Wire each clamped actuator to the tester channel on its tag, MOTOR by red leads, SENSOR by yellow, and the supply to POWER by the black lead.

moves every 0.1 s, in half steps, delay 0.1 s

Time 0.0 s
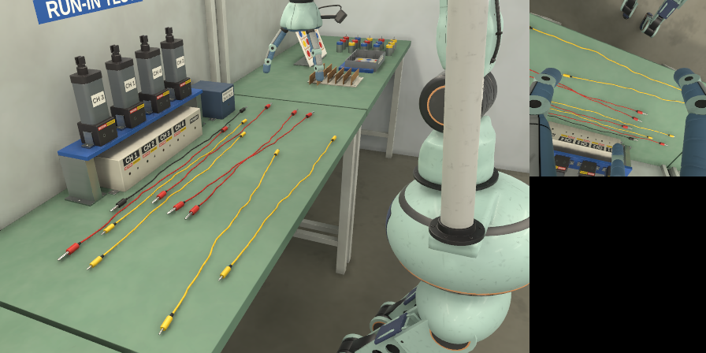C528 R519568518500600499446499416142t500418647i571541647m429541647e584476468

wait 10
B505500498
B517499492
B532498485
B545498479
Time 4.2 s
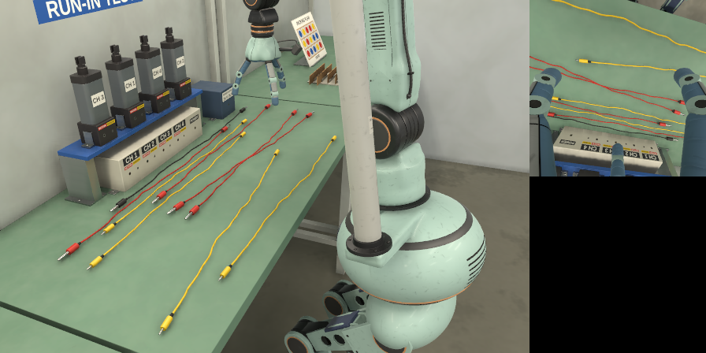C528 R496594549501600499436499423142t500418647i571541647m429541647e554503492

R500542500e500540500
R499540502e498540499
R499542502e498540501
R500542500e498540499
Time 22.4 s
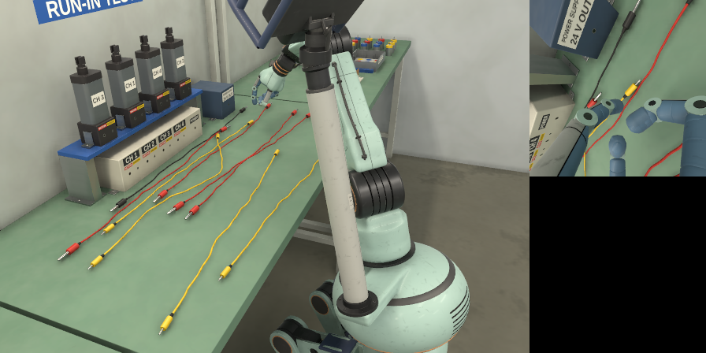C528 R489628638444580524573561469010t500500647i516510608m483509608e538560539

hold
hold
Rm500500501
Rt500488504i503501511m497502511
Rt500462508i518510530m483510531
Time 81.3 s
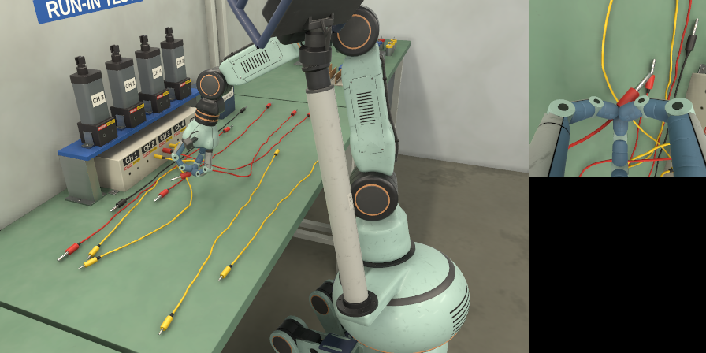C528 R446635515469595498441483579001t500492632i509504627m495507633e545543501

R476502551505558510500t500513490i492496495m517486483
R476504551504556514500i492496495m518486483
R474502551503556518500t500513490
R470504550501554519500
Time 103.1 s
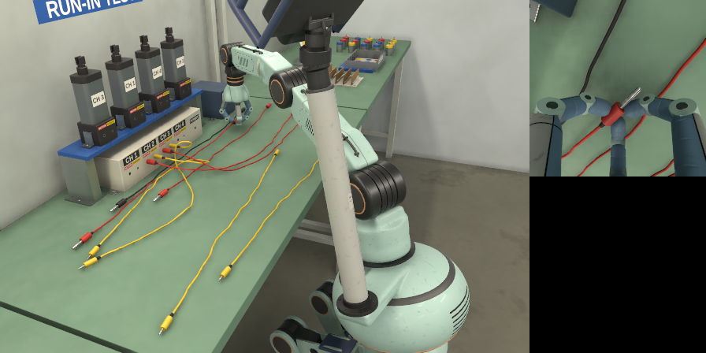C528 R470651631500600501594500467014t500483632i513509631m489507630e515591556

R500522500
Ri498494498
R500504500
R500500500
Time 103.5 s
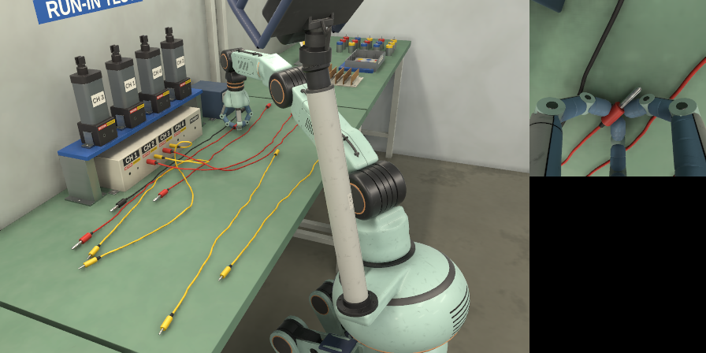C528 R470653631500600501594500467015t500483632i513508631m489507630e515591556

hold
Rt500505497i498496498m500498500
Rt500502499i499498499m500499500
Rt500499500i501500500m499501500
Rt500497500i503501500m497502500
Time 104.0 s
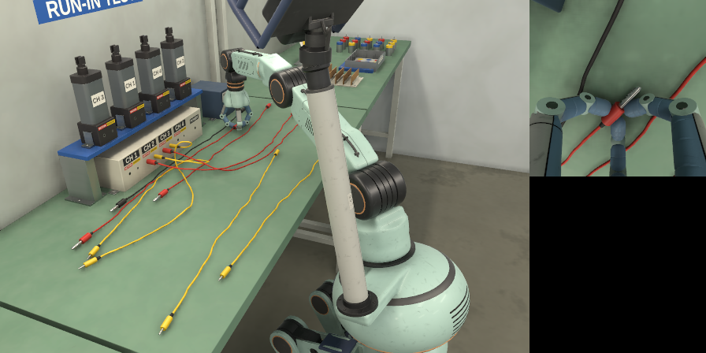C528 R470653631500600501594500467015t500482632i514509631m489507630e515591556

Rt500495500i505502500m495502500
Rt500494499i507503500m492504501
Rt500496500i505503501m493503502
hold
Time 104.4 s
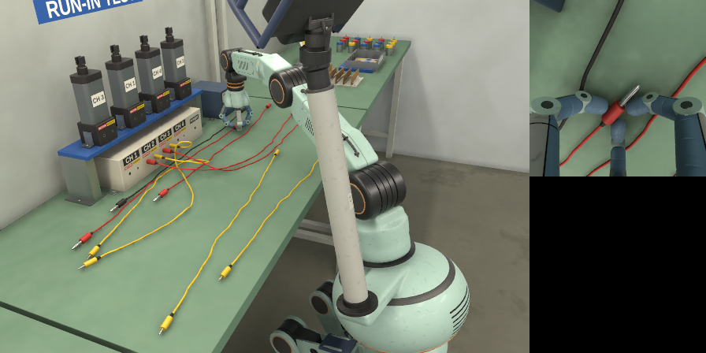C528 R470653631500600501594501467027t500476632i519511631m483510631e515591556

R500498500t500500501
R500482500
R499466498501498498500t500502500
R497464495509490492500t500505498i496497498m504498498
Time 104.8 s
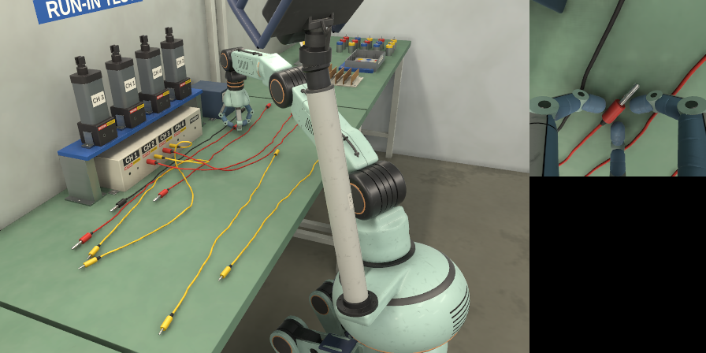C528 R470651631500600501594500467031t500476633i521512632m480511632e515591556

R494468492519478487500t500501500i500499500m500500501
R491474487527468481500t500505498i494496497m506497497
R489478486532462478500t500499501i501501501m499500501
R490486484530458478500i500501501
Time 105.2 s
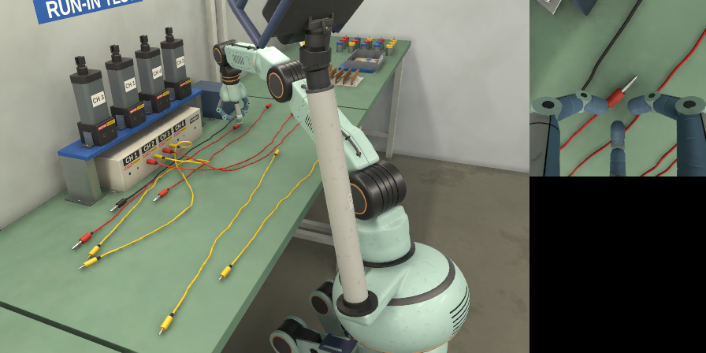C528 R469644630509598517599493485024t500480631i518510631m483510631e513580546

R492494485527458481500
R493498488521466485500
R495500490514476489500
R497502495508486494500
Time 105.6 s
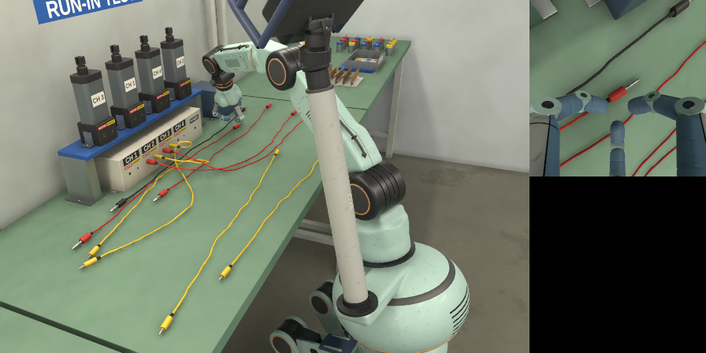C528 R467643627514591539597480512027t500478632i519511632m481510632e514571537

hold
hold
hold
R499518504500510500500
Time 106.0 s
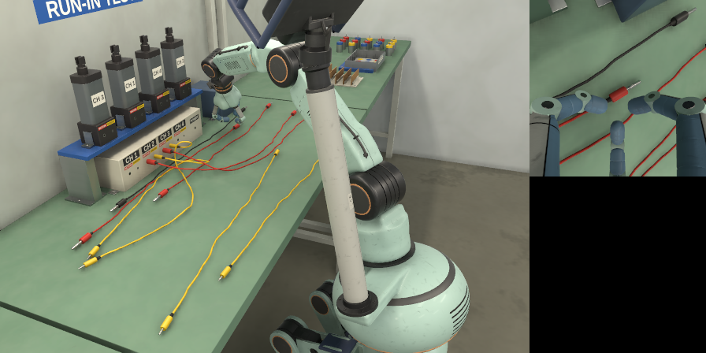C528 R467643627514590541597479514027t500478632i519511632m481510632e514570536

R500536506498518499500
R500542508498518499500
R500536506500516500500
R501530502
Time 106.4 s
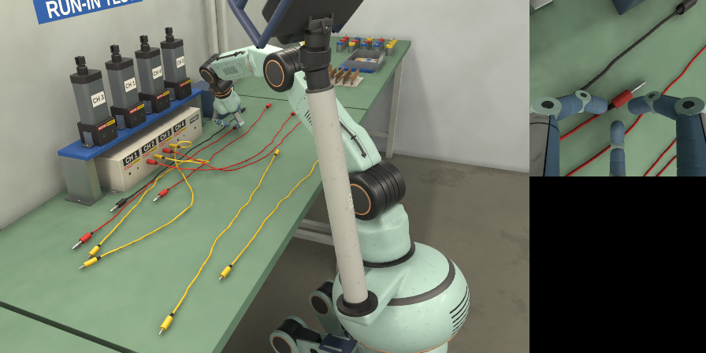C528 R468650629519591538598479503027t500478632i519511632m481510632e511576540

R500524500t500505500i496497500m504498500
R500516500
R502518501
Rt500504500m504498500
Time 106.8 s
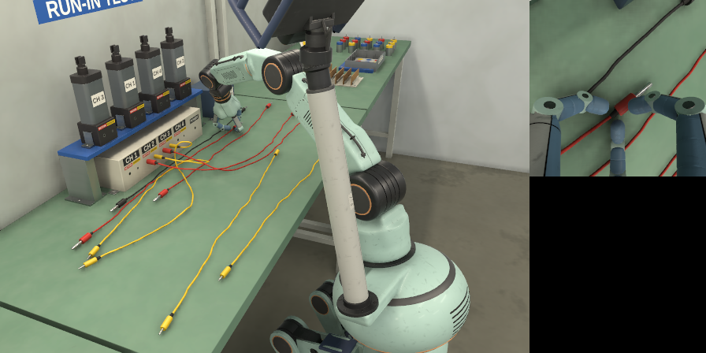C528 R468652629519590538598480500023t500482632i518511632m484509632e511576540

Rt500504501m504498501
hold
Rt500504500i501500501m504498500
Rt500504500m505497500
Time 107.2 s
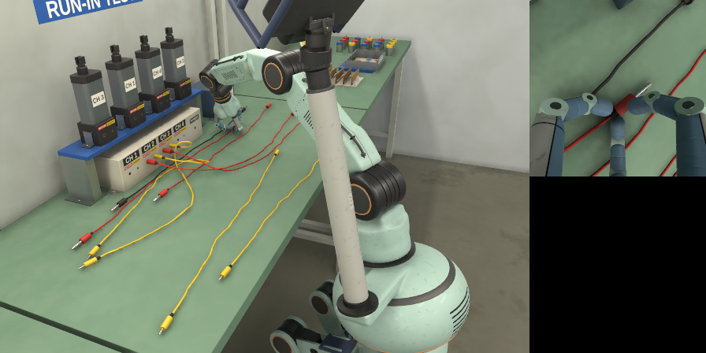C528 R468652629519590539598480500017t500485633i518511632m488507633e511576540

Rt500504500
Rt500504500i501500502m500499500
Rt500500499i501500501m501499499
Rt500502498i497498499m504497497
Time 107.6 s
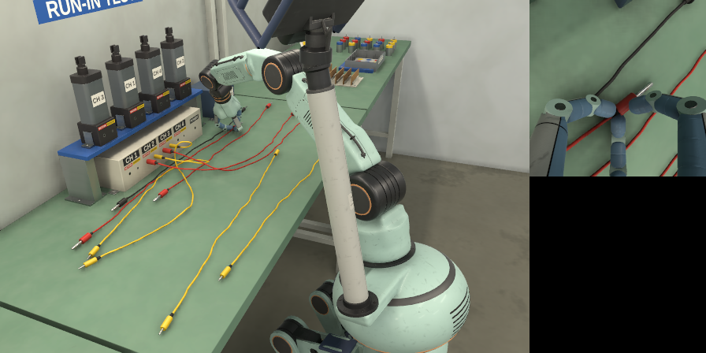C528 R468652629519590538598480500014t500489632i520512631m491506633e511576540

R502514501t500503498i496497499m505496496
R502504501
R502494501
R502482501m505496497
R500468500t500502499
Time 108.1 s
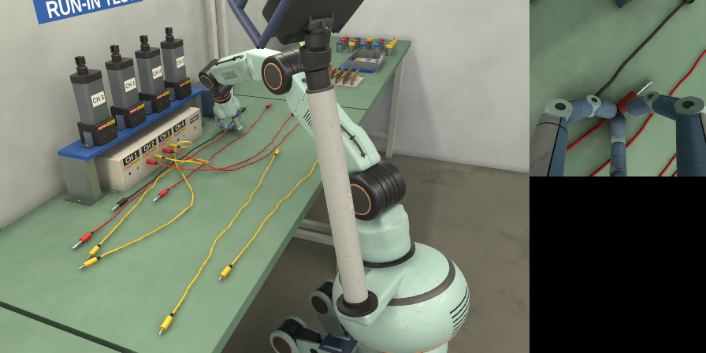C528 R468651629519591538598479500010t500490632i517509630m492506632e511576540

R500458500t500501499i501501501m502497499
R500456500i501501501m502497498
R500472500
R500490500t500502499
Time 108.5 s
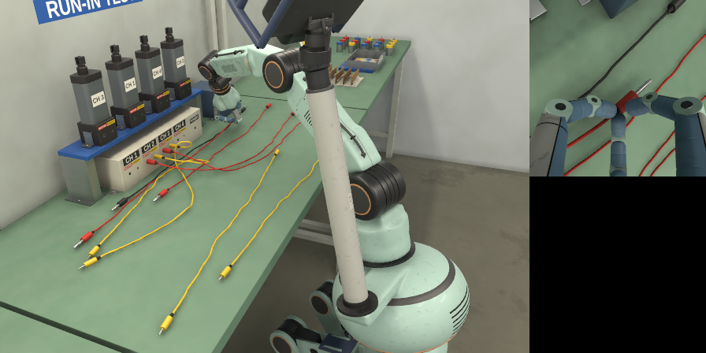C528 R468643629519591538598479501010t500489632i517510631m493505632e512574539

hold
hold
R499476496t500504498i497498499m505496497
R497454491498498499500t500506496i494497497m508495494
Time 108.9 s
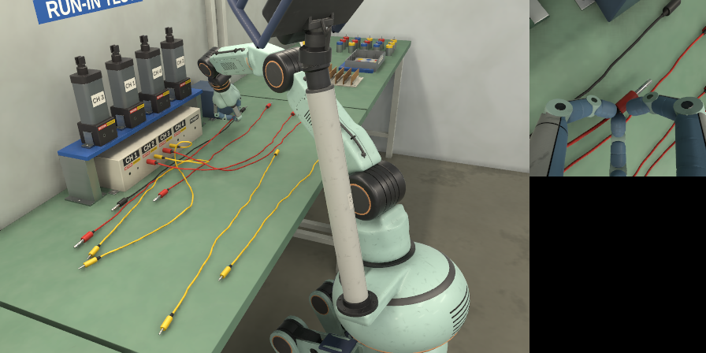C528 R468642629520591538598479501010t500489632i517510631m493505632e512574539

R490460472493478502500
R483482451487454502500t500507496i495497497m509493493
R479492437484444504500t500508495i495497497m510492491
R478500435486444506500t500509494i494497497m512491489
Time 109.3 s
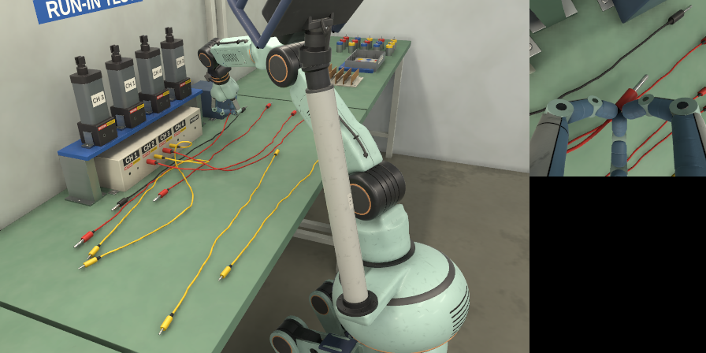C528 R465635621510593535595481524005t500491632i512507628m494506633e517566533

R479502431488444507500t500510493i494496497m513489488
R480500429489444507500t500512492i493496497m515488486
R481500425491442508500t500513491i492496496m517487484
R481502423495442509500
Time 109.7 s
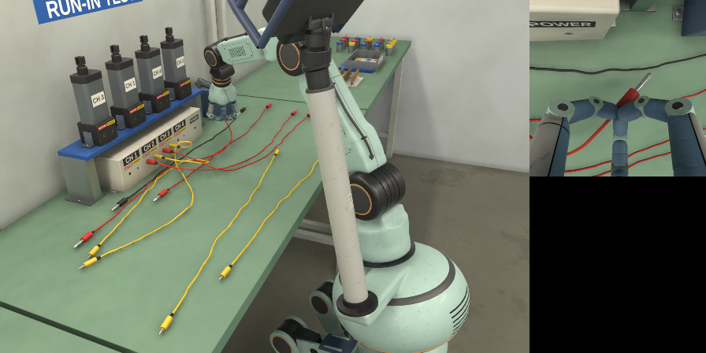C528 R459635605491596527577489563001t500492632i508504626m495507633e523557523

R482502421501442511500t500513490m517486483
R482500420503442511500t500513490i492497495m517485483
R484500414505442512500
R483504418509446513500
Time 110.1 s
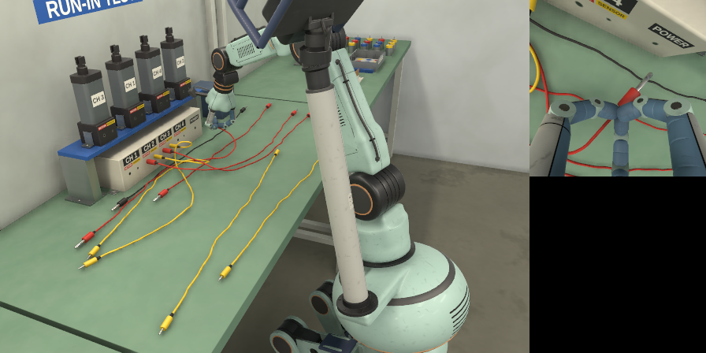C528 R454636585471594520538492592000t500493632i508503626m496508633e531550513

R472516433509454511500
R463528456508464509500
R460536486505480506500t500512491i493498497m515486485
R465534506t500511492i494498498m514487486
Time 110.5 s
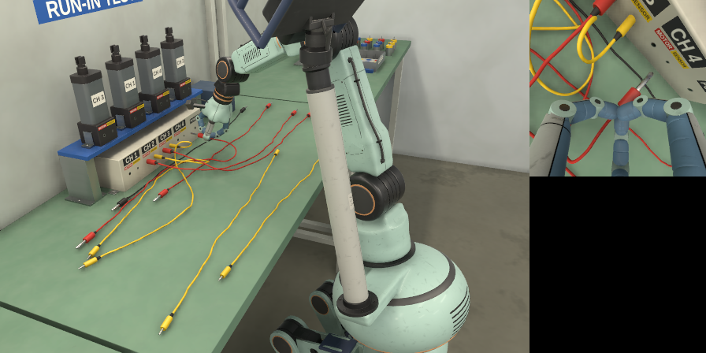C528 R448640575460590517514488598000t500493632i508503626m496508633e532549511

R476520510t500510493i496499499m513487488
Ri495499498
hold
hold
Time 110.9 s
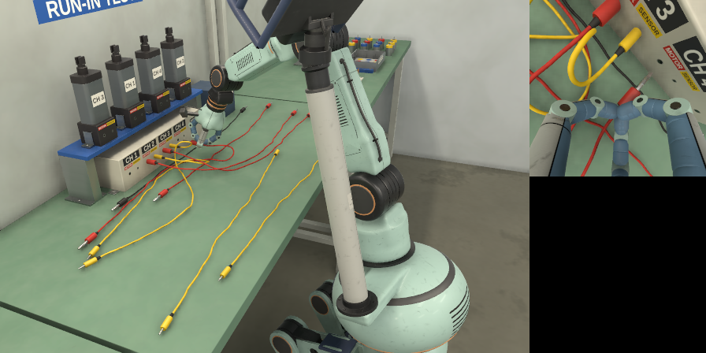C528 R444643576459590516513488598000t500493633i509503627m496508634e529550513

hold
R500500500
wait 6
R488500505497500497500
R477500508496500493500
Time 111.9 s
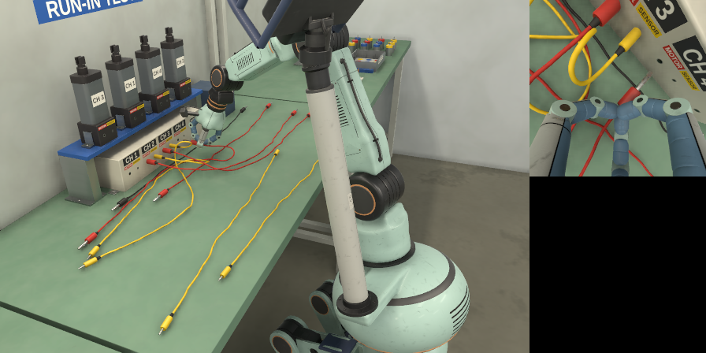C528 R444643576459590516513488598000t500493633i509503627m496508634e528551514

R479500508
R486500506
R488498505
R488500505
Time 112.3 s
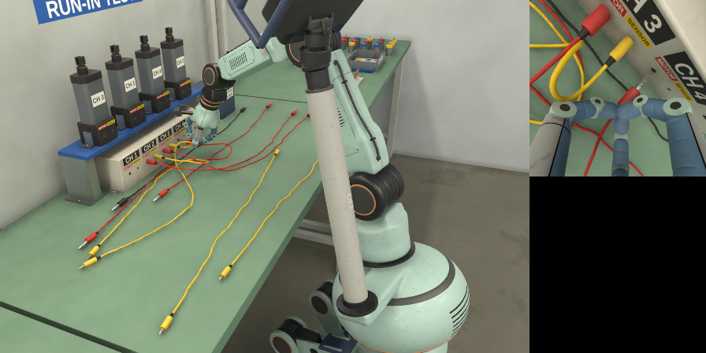C528 R440643578462591515513489599000t500493633i509503627m496508634e525553517

R493502502
hold
hold
R493500504501502502500
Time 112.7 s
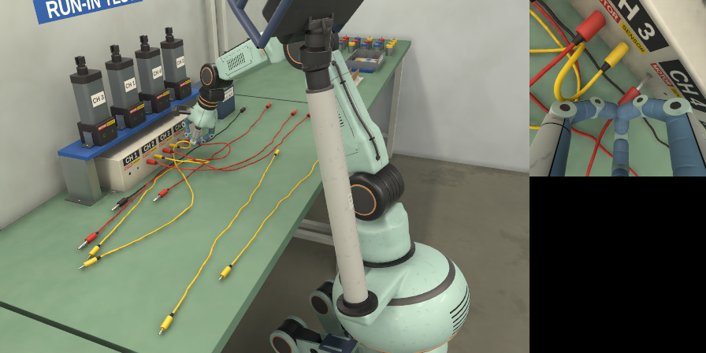C528 R438643578462591515513489599000t500493633i509503627m496508634e525554517

R486500506502502507500
R482500505506500514500
R481498507510498522500t500512492i494498497m514486486
R479500508510500522500t500513491i492497496m516486484
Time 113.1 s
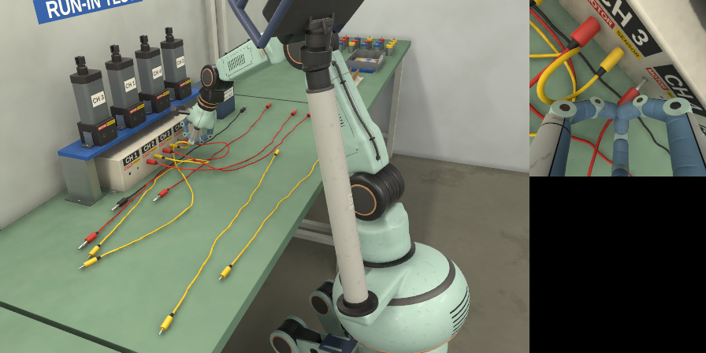C528 R436643579455588518514487598000t500493633i509503628m496508634e525553516

R483502509507500519500t500514489i490497494m517485482
R476500511505500512500t500515489i490496493m518484481
R469500514
R474502511
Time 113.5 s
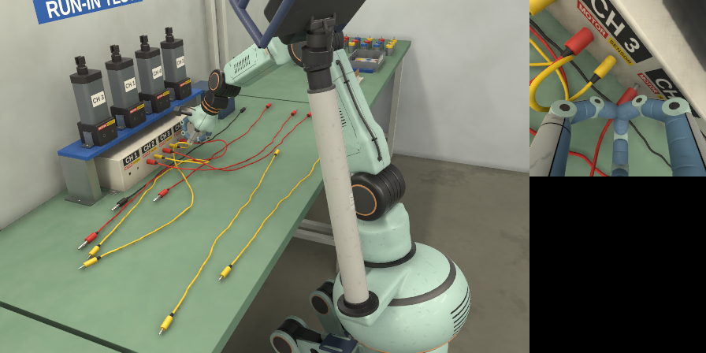C528 R433643580447582521515485598000t500493633i508502628m496507634e525553517

hold
hold
R494502505t500513490i492497494m517487483
R502502501t500503495i498501499m506493491
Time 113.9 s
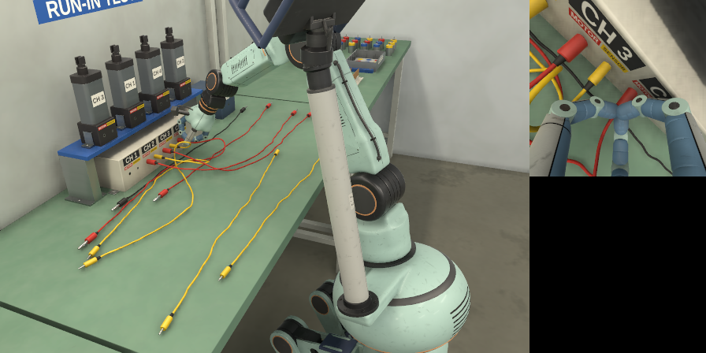C528 R432643580447582521516485598000t500493633i508502628m496507634e525553517

R502502501t500491499i506506504m493501497
R502498499t500487501i509507505m487504499
R512484495t500486502i509507505m486504500
R521466492t500493500i507505503m489503501
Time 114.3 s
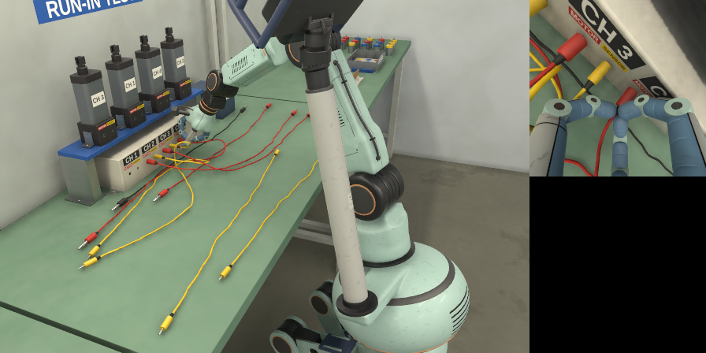C528 R433642580446582521516485598015t500484633i513507631m489509632e527552515

R540456485i503502501m496500500
R560458481501504498500t500499499i502502500m498500500
R587468495495516494500
R607482511490530491500
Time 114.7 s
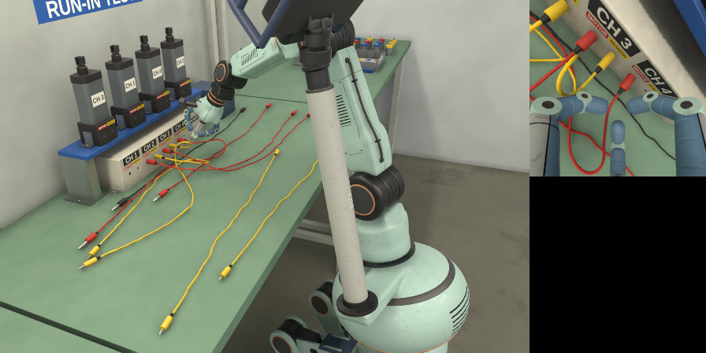C528 R443633577447582523518484597026t500479632i518511633m482511633e537546508

R618494525489542488500i501500500
R620500532491548489500
R619502534491548489500
R619504529491548487500
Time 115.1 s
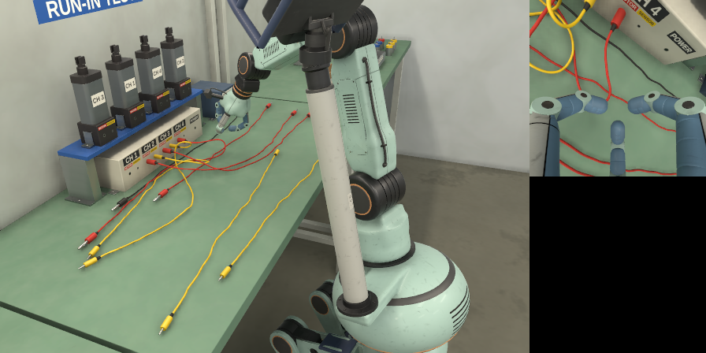C528 R469632583461587531546489588028t500478632i519511633m481511633e544543500

R619504529493550488500
R621502528495552488500
R620500526495554488500
R622500526497556489500
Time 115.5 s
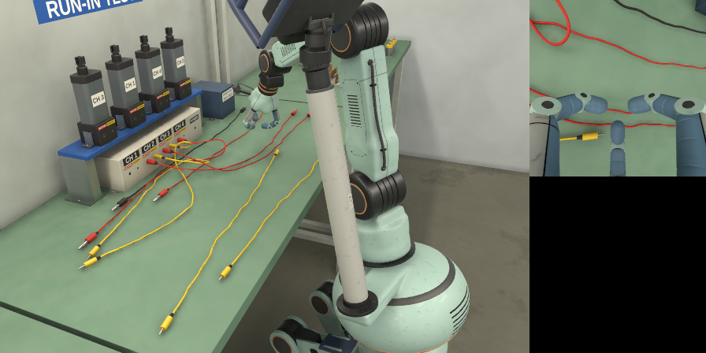C528 R496633589481591537574489566028t500478632i519511633m481511633e547542495

R622502524499556489500
R623502522501556490500
R623504516501554490500
R620508511503548490500
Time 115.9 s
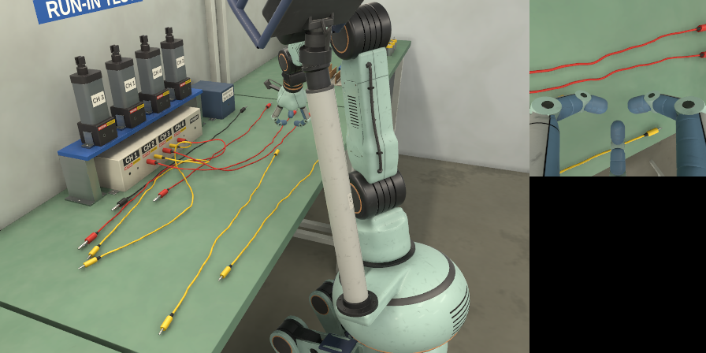C528 R523633593502592539594484531028t500478632i519511633m481511633e547542492

R614524509502540492500
R603540510502528494500
R576542510502516494500
R550538509
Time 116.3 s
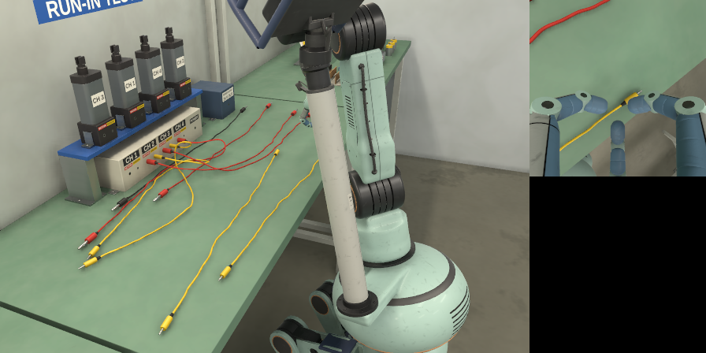C528 R546639595516591538598480507028t500478632i519511633m481511633e544543494

R524522505
R508508502
hold
hold
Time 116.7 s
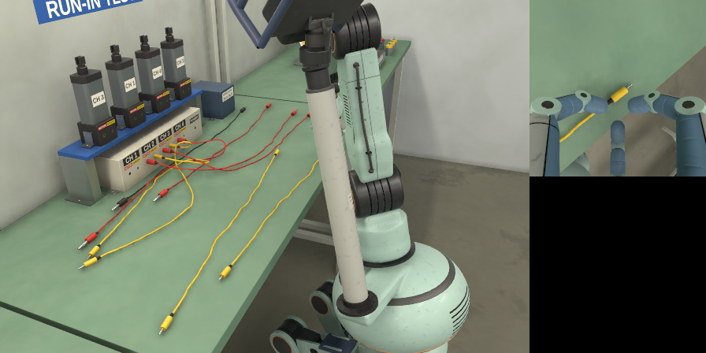C528 R551643596518591538598479505028t500478632i519511633m481511633e544543496

R503520503
R505538506
R504540507502502501500
R504534507
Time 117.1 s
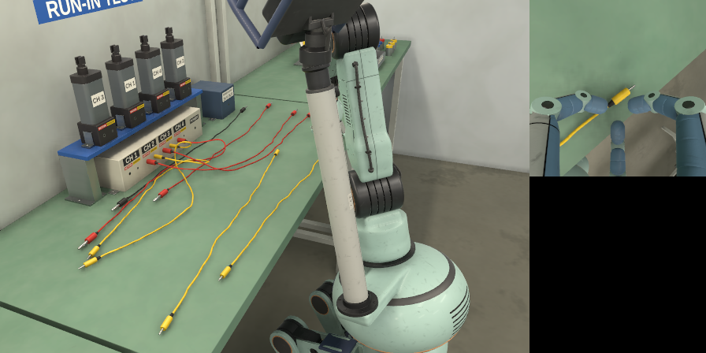C528 R552648597518591538598479505028t500478632i519511633m481511633e544543500

R503528503
R500522500t500505500i496498500m504497500
R501516498
R502514501i496498500
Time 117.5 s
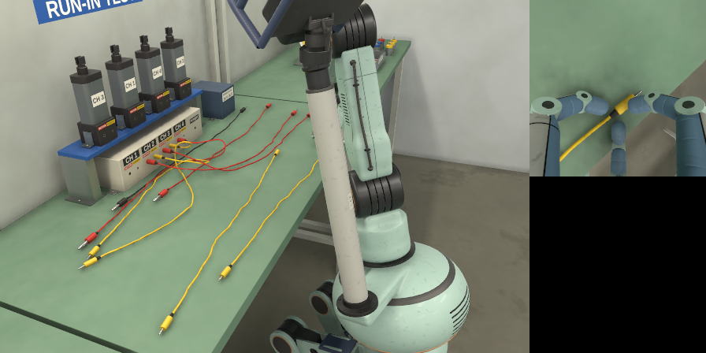C528 R552652597518590539598479504021t500482631i518510632m486510631e543544503

Rt500502501i496497500m502497501
Rt500502501m502497501
Rt500502501m502498501
Rt500503501i496498501m503498501
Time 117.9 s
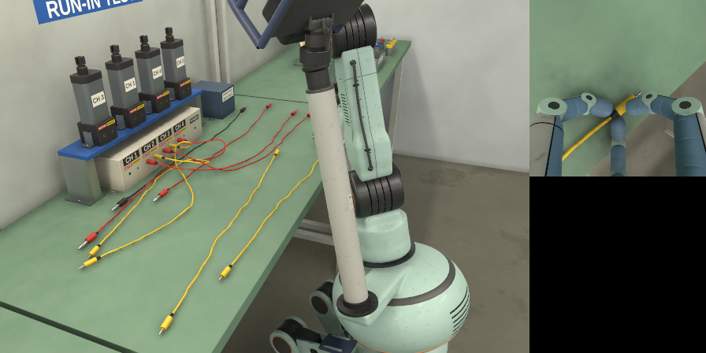C528 R552652598518590539598479504016t500485631i516509631m488507631e543544503

Rt500503501m503498501
Rt500503501i499500501m503497501
Rt500503501i501501502m499500501
Rt500501501
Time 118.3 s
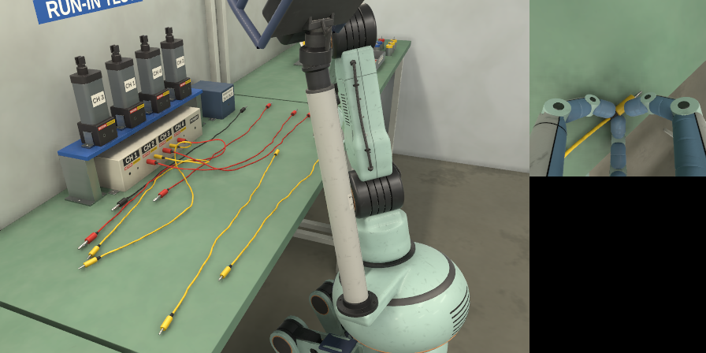C528 R552652597518590539598479504010t500489632i515508631m491506632e543544503

Rt500500499i498499501m502498499
Rt500501498i496498499m504496497
R502502501t500501499
R500492500
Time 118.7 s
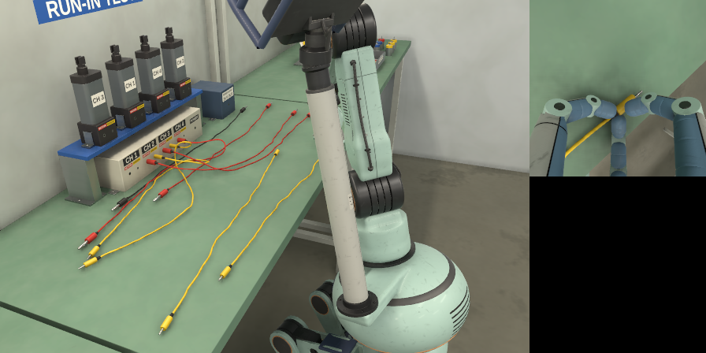C528 R552652597518590539598479504009t500489631i515508630m492506632e543544503

R500478500
R500466500t500501500i500500501m502498499
R500460500
R500458500
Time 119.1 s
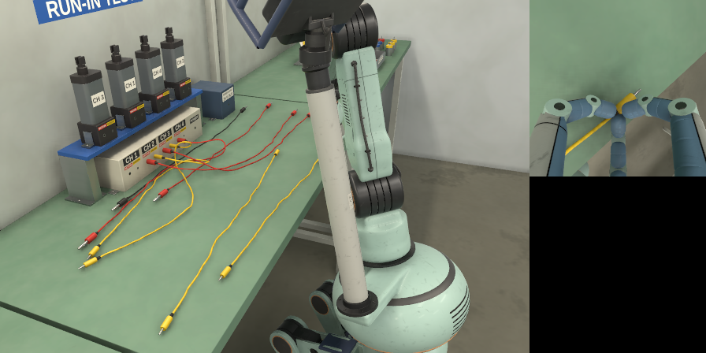C528 R552646597518590539598479504007t500489632i512507630m492506632e544543499

R500472500
hold
hold
R500500500
R500496500t500502499i499499500m503497498
